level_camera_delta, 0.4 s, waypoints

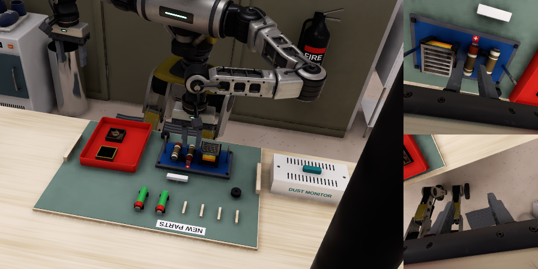R -351 590 1082, 0 100 0, -97 0 24, 60. L 29 697 847, 0 100 0, -99 0 14, 26. Camera 1614, 5 62 79, 100 -8 0

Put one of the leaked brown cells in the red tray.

L500531500500500500500
